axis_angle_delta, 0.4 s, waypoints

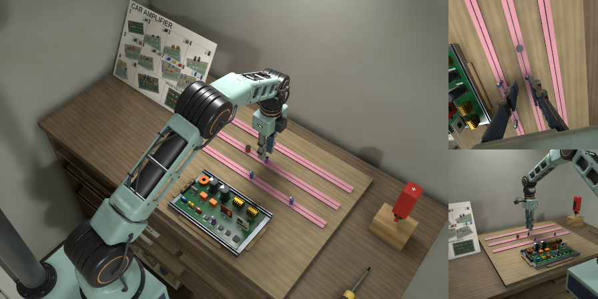R 638 -2 94, -1 0 -100, 100 -1 -1, 27. Base. Camera -132 -469 1170, 49 41 -77, 63 -77 0

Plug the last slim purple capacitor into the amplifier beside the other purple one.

position: 1.2 0.1 -1.6; rotation: -0.36 -0.75 -0.56 0.7
base: -0.1 0.0 0.0
